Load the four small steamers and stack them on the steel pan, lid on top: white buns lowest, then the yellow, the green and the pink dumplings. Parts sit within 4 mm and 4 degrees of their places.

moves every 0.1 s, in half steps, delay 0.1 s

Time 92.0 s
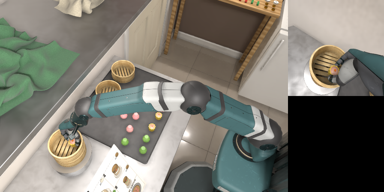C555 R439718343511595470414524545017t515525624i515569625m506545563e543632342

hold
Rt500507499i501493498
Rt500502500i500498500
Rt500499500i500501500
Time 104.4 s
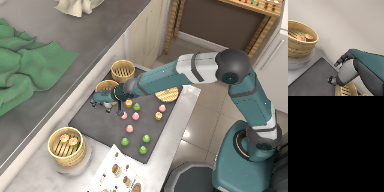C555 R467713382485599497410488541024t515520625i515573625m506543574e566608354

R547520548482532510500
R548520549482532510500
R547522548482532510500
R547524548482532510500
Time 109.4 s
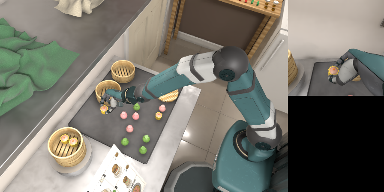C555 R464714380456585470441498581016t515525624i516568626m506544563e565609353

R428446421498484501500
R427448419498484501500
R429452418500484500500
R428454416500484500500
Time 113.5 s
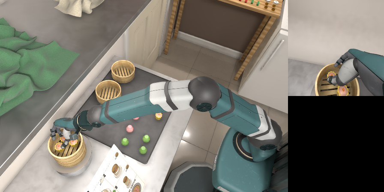C555 R430705340466585460421497561022t515521625i515573626m506544573e552619341

R588478546519490492500
R593500547522488490500
R595514549521488488500
R595522549521488488500
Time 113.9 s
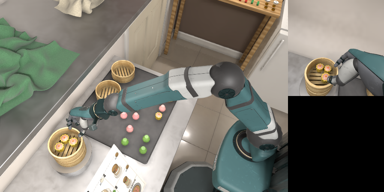C555 R449702350474592470417494555022t515521625i515573626m506544574e563608344

R593526550521488488500
R593528550521488488500
R593530550520488486500
R593534550520488486500
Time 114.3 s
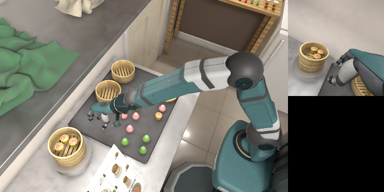C555 R469707360483597482412493547022t515521625i515573626m506544574e572602346

R593534550520488486500
R593534550517490486500
R591536551517490486500
R590536550517490486500
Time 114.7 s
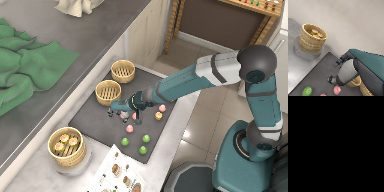C555 R488714371493600494408495539022t515521625i515573626m506544574e578599349

R590538550516492484500
R591538551514492485500
R591540551514492485500
R590540552514494485500
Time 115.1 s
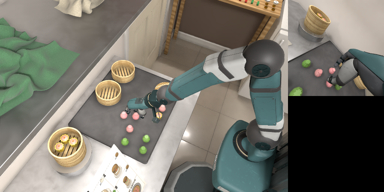C555 R507722381502600506405501532022t515521625i515573626m506544574e582598352

R590542552513498486500
R586542550509502489500
R577540544504508492500
R562536537502510496500
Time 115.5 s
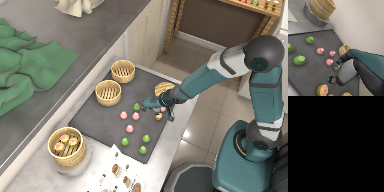C555 R525731391511599513405506532022t515521625i515573626m506544574e583599358

R545532527502510499500
R527522518
R511510509
hold
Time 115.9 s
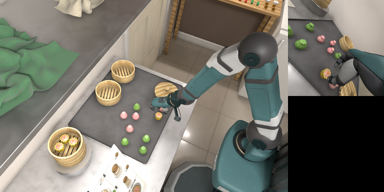C555 R533737395512598513408507537022t515521625i515573626m506544574e582601362

hold
hold
R501500502
R501504502t500498500i500503500
R502524499499500498500
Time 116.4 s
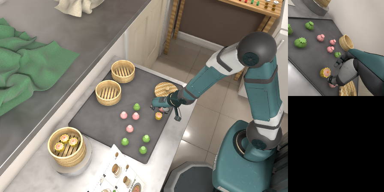C555 R534737395512598513408507538023t515520625i515573626m506544574e582601362

R500544500
R498548501
R500540500
R502522499
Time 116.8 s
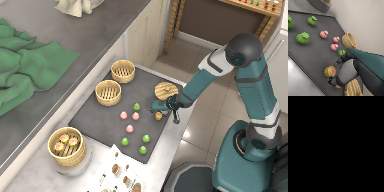C555 R534746395513598513408508537026t515519625i515575626m506544574e575607367

hold
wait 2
Rt500506500i500494500
hold
Rt500506500i500494500
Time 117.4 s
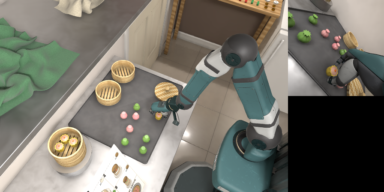C555 R534747395513598513408508537022t515521625i515573626m506544574e574607367

Rt500505500i500494500
Rt500501499i500497499
Rt500505499i500494499m500500499
Rt501509498i501491498m500500497
Rt501512497i501489497
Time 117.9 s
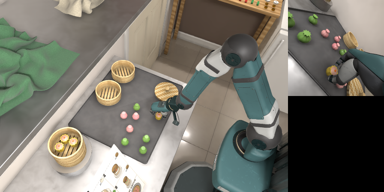C555 R534747395513598513408508537017t515524624i515569626m507544574e574607367

R500492500m500500497
R500480500i501489497m500500497
R491462494m500500497
R476448483500494500500m500500497
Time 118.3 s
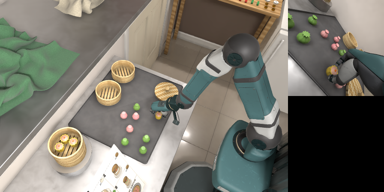C555 R533744395513598513408508537016t515525624i515568625m507544570e577604365

R455440470500486500500
R434440458500482500500t500511498m500500497
R419442449500478500500
R413446444500478500500
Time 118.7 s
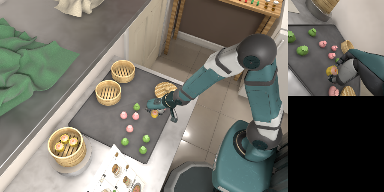C555 R523732389511598514404507528016t515525624i515568625m507544566e581599356

R410450440500478500500m500500497
R409454439498478501500
R409456439498480501500
R408456437498480501500m500501499
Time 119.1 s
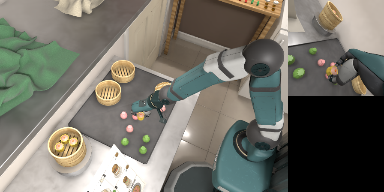C555 R505721378509598516401507512016t515525624i515568625m507544563e580598350

R408456437500482500500
R409458439500482500500
R409460439498484501500
R408460437499484503500
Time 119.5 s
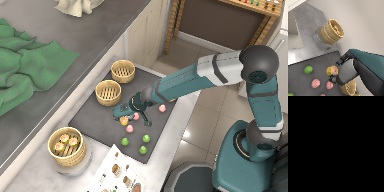C555 R486712366508598517400508499017t515525624i515568625m507545563e575601346

R408460437499486503500
R408462437500486500500
R406466438500486500500
R406468438499488503500
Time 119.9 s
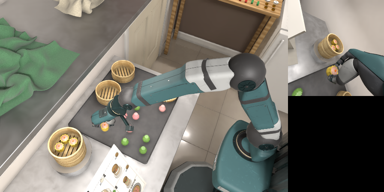C555 R466704353506598517401508488017t515525624i515568625m507545563e566606342

R406472438499488503500
R406476438500488500500
R410490440500490500500
R419506446499492503500
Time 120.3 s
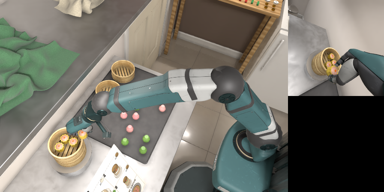C555 R447699341505598518402508480017t515525624i515568625m507545563e553617338

R441522460499494503500
R467534477
R486530490
R495514496
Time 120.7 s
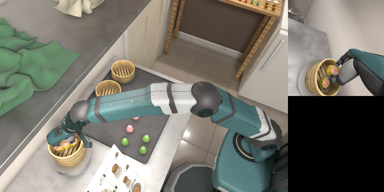C555 R436704334504598518403508476017t515525624i515568625m507545563e546626336

hold
hold
hold
R501524502
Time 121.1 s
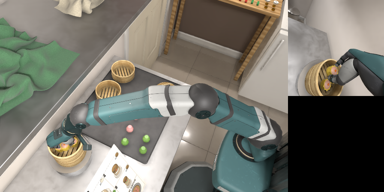C555 R435705334503598517403507476017t515525624i515568625m507545563e546627336

R501548502501498502500
R501556502
R500546500
R502534499
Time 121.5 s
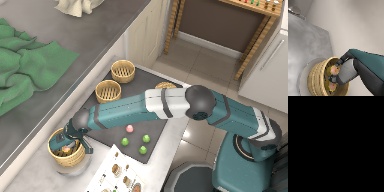C555 R435715334502598518403507475017t515525624i515568625m507545563e544630336

R502522499
R501510502
R501504502
hold
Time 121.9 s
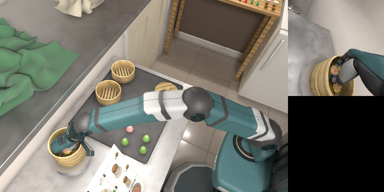C555 R436718334502598518403507475017t515525624i515568625m507545563e543631336

hold
Rt499508498i501491498
Rt500503500i501497500
Rt500499500i500501500
Rt501497500i500503500
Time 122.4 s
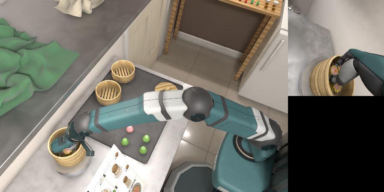C555 R436718334502598518403507475018t514524624i515569625m507545563e543631336

Rt501497500i500503500
Rt500498500
Ri500501500m500500502
Rt500499500m500499505
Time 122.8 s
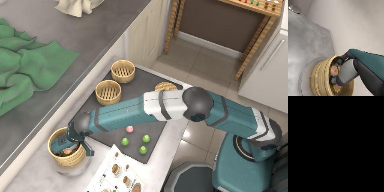C555 R436718334502598518403507475022t515522624i515572625m507545563e543631336

R500498500m500499506
R500488500m500500506
R500474500m500500506
R502458506500502500500m500500505
